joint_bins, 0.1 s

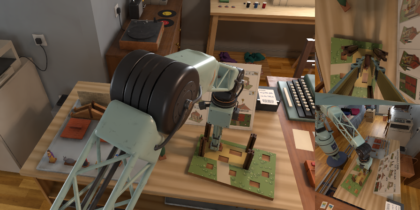R joints 24 52 72 -1 55 78, 900 -399 49, 1 -2 -100, 98 -21 1, 22. Torso joints 17. Base. Camera 185 -286 888, 73 13 -67, 16 -99 -2

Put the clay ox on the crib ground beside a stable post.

128 129 127 129 130 127 0 128 128 128 128
